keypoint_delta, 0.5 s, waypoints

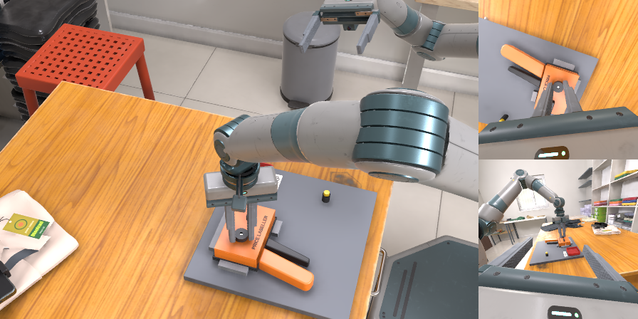R 199 791 1111, -40 8 -91, -87 26 41, 128. L -11 937 691, 0 100 0, -99 0 -13, 26. Camera 1006, -1 72 69, 100 2 0

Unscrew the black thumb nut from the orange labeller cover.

R500500500 L500500500485500498515500503
